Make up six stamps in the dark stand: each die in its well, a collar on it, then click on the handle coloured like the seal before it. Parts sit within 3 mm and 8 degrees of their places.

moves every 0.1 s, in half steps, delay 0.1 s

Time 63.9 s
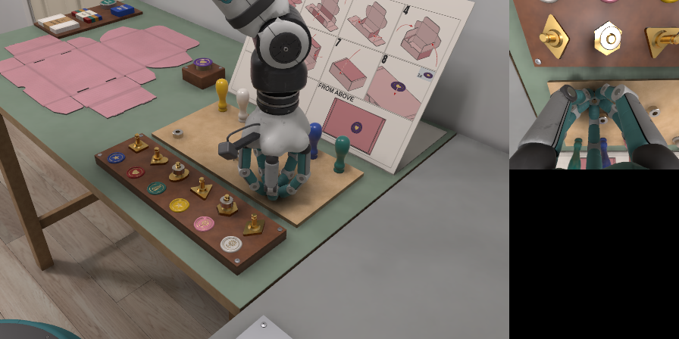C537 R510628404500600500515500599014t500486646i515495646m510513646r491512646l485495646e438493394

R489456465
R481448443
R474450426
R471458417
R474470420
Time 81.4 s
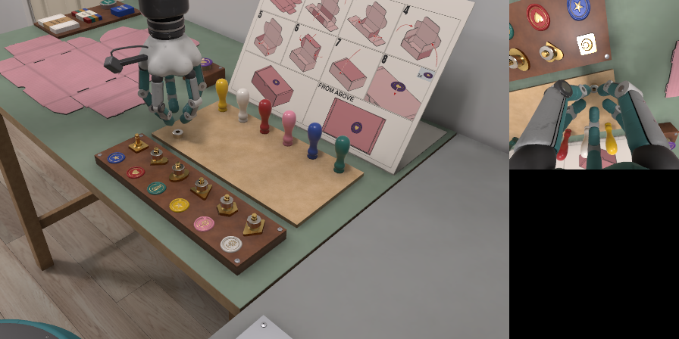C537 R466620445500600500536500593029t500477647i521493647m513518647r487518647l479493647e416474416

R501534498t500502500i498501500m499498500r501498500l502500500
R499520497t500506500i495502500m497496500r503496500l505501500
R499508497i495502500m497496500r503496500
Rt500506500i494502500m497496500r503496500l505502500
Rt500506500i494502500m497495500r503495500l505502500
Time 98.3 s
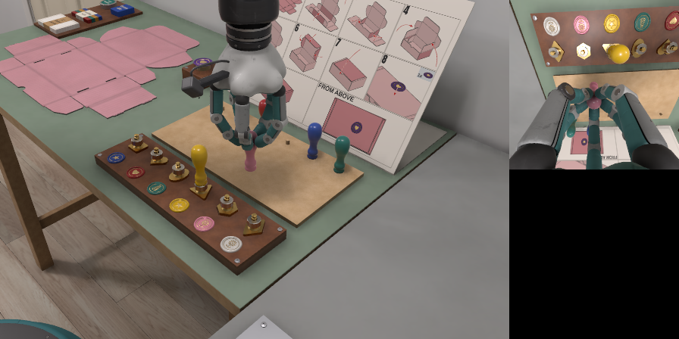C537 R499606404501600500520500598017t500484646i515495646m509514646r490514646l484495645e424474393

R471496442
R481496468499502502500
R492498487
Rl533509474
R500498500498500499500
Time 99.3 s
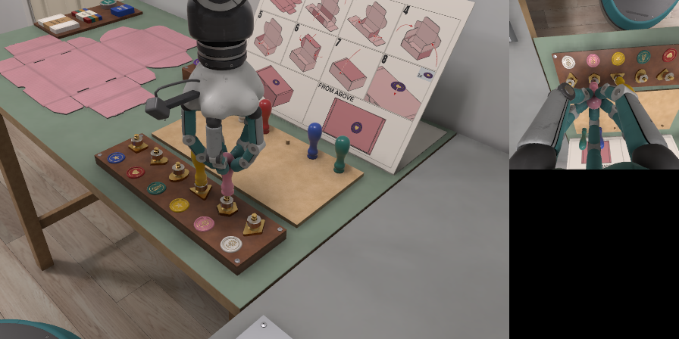C537 R492606391500600500522500598017t500484646i515495646m509514646r490514646l484495645e421470387

R498508499
R496506499
R498506499
hold
hold
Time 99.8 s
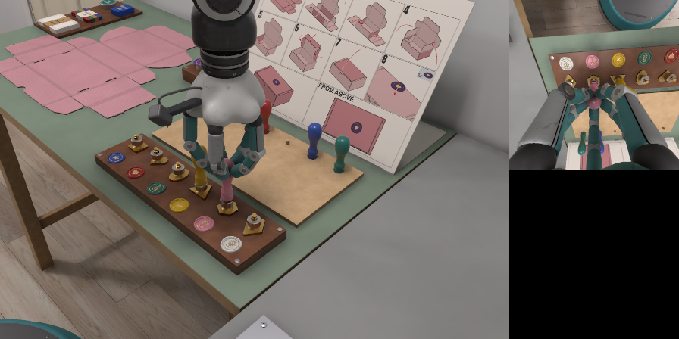C537 R492608391498600500522500598017t500484646i515495646m509514646r490514646l484495645e422472387

Rt500524484i467513472m481470473
hold
hold
R498498499
hold
R497498501
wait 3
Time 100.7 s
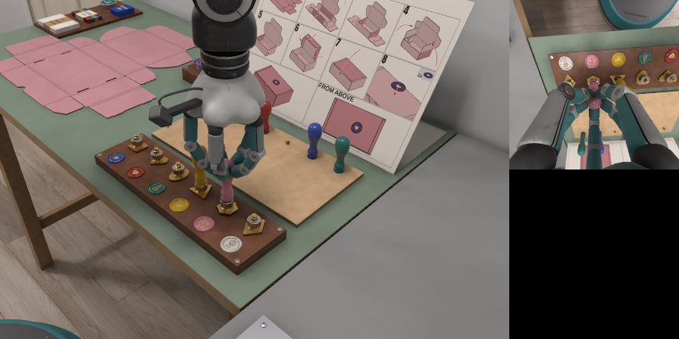C537 R492609391498600500522500598017t500484646i515495646m509514646r490513646l484495645e422472388

R498510499
R498520499
R498526499t500526482i465514469m480468470r521470472l535509471
R498534499t500529478i461513464m476466464r524467465l537512466
Rt500532475i458514459m474464459r525465460l540513461
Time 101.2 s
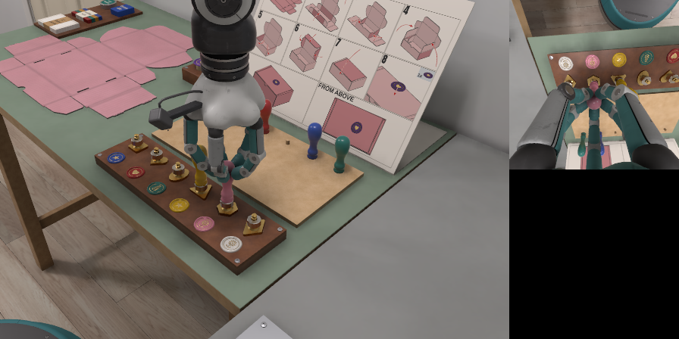C537 R492610391499600500522500598017t500484645i515495646m509514646r490513645l484495645e423473388

Rt500533473i457514456m474463456r526464457l541513459
R498516499
R498498499r526464458
R498496499
hold
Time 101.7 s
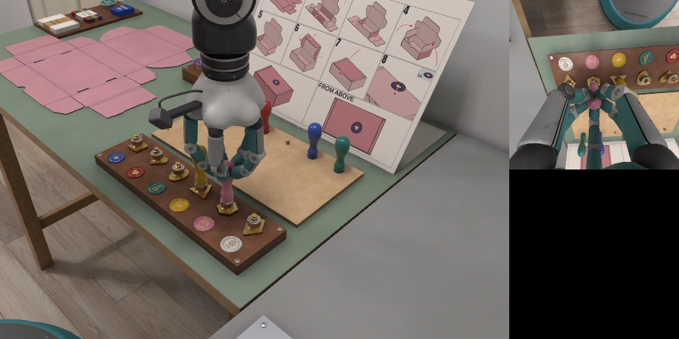C537 R492609391498600500522500598016t500484645i515495646m509514646r491513645l484496645e423473387

Rt500530477i460513462m476465462r524466463l539511464
Rt500526482i465512470m479469470r521470471l534510472
R498496499t500524484i467511473m480471473r520472474l532509475
R498494499
R498492499l532510474
hold
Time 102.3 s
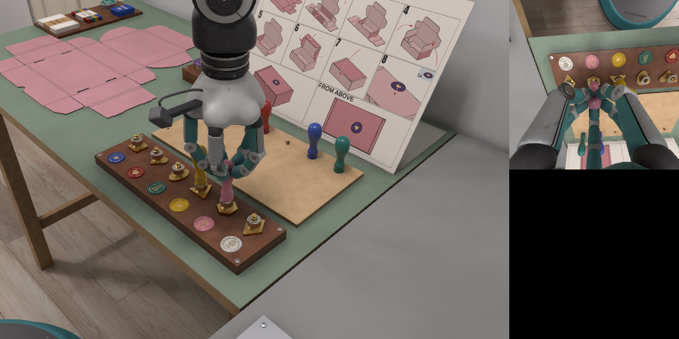C537 R492609391498600500522500598017t500484645i515495646m509514646r490514645l484495645e423472387

R498496499
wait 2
R498502499t500513493i481506488m489484488r512484489l518506489
R498504499t500499500i499500500m500499500r500499500l501500500
Ri501500500m500501500r500501500l499500500
R498500499
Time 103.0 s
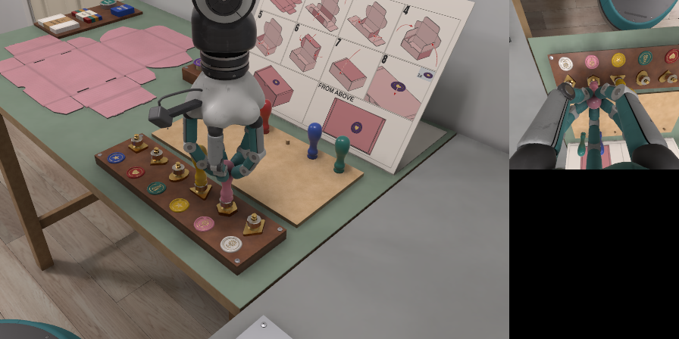C537 R492609391498600500522500598018t500483646i516494647m510514646r490514646l483495646e423472387

R498500499t500500499i500500499m500500499r500500499l500500499
R498498499i500500499m500500499r500500499l500500499
R498492499t500496499i504499499m503504499r497503499l496499499
R499482502t500494500i507498500m504505500r496505500l494498500
R506462508t500494501l495498501
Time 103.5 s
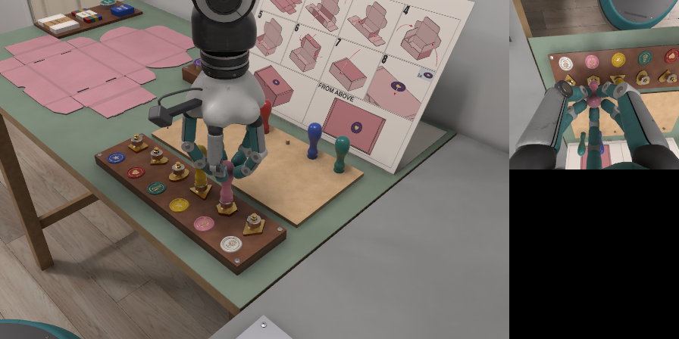C537 R492608391498600500522500598025t500479645i519493646m512517646r488517645l480494645e422472387

R517448520t500497501i503499501m502502501l498499501
R540458545500498500500
R562480567500494500500
R573504579500492500500r500500501
R573514579501492498500
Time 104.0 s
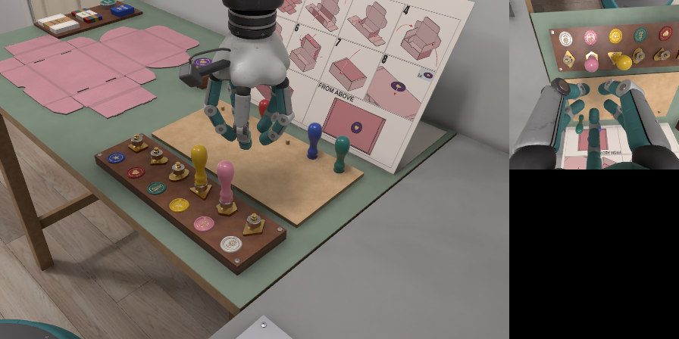C537 R502600402498600500519501598034t500475646i524492647m514521647r485521646l476493646e423473391

R569516578501490496500
R569516578501490496500
R567516577501490498500
R565516572501492498500
R549512554501494498500
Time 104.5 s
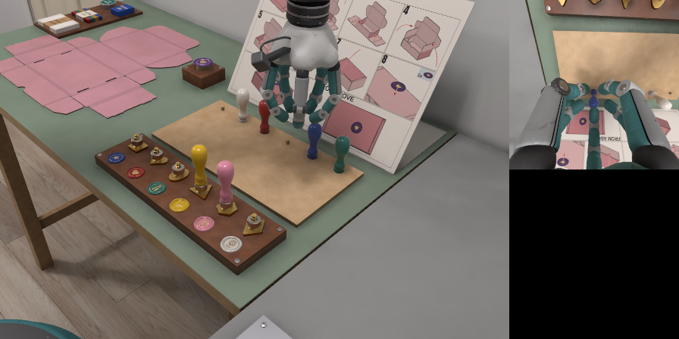C537 R521605423499600500511501599034t500475646i524492647m514521647r485521647l476493646e435489401

R531506533
R512500515501498498500
R503498503
hold
hold
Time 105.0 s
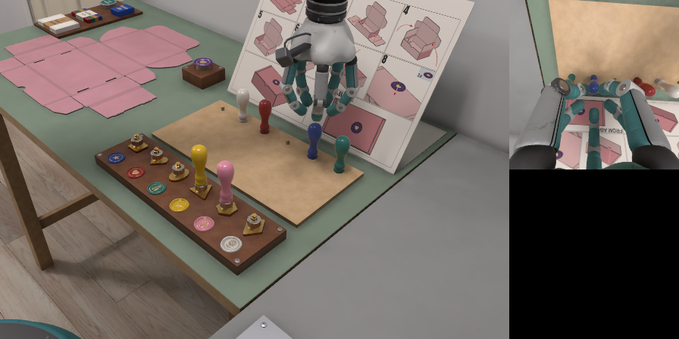C537 R528606429500600499508501600034t500475646i524492647m514521647r485521647l476493646e439499406

R497522497503500499500
R497544497
R499548497
R500536500t500501501i498501500m499498500r501498500
R498522499t500504501i495502500m497496500r503495500l504501501
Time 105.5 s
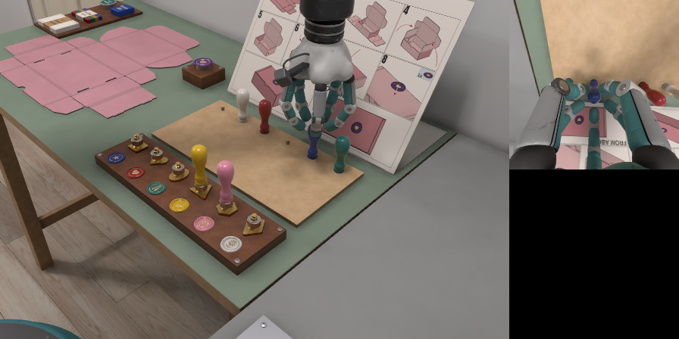C537 R528615429500600501508499600034t500475646i524492647m514520647r485520647l476493646e440503406

R496510499t500505500i495502500m497496500r503495500
Rt500506500i495502500m497495500r504495500l505501500
Rt500506500i495502500m497495500r504495500l506502500
Rt500506500i494502500m497495500r504495500l506502500
Rt500502499i498501499m499498499r502498499l502500499
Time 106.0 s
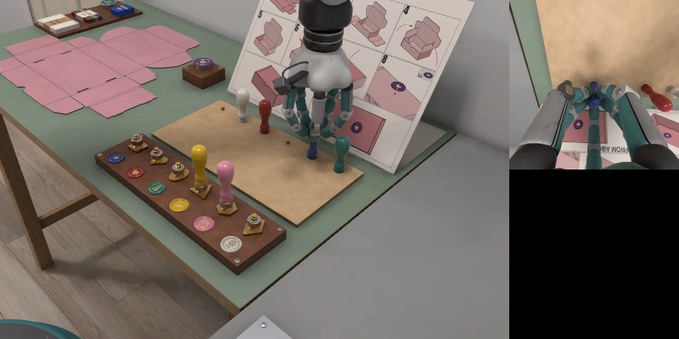C537 R528617429500600501508499600021t500481648i518494648m511515648r489515648l481494647e441504406

R498500499t500515491i480506487m487483487r513482486l520506487
Rt500528480i464512469m477469469r523468468l536511470
Rt500536470i456514454m473462454r528462452l544514455
Rt500535471i457514455m473463455r527462453l543513456
R499494497t500534472i458514456m474463456r527462454l543512457
